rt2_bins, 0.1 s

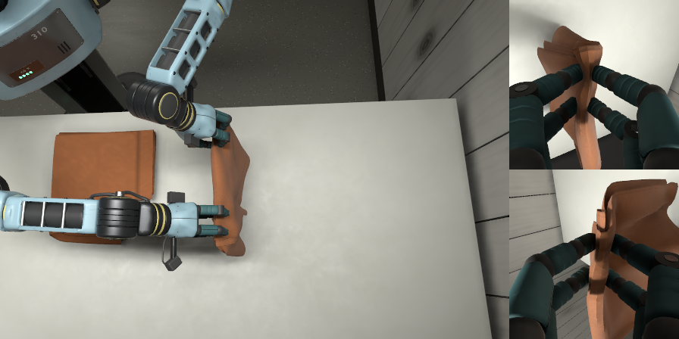R 653 116 295, 42 62 -66, -38 -55 -75, 4, tips 19 -3 129, 19 17 129, -19 12 128, -19 -9 128. L 500 219 296, 25 36 -90, 51 74 44, 3, tips 18 4 129, 19 -15 130, -19 -20 129, -19 -2 128. Base. Camera 764 120 1188, -18 12 -98, 59 81 0

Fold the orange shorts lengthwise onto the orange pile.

0 128 128 128 128 128 128 255 128 128 128 128 128 128 128 128 128 128 128 128 128 128 128 128 128 128 255 128 128 128 128 128 128 128 128 128 128 128 128 125 126 128
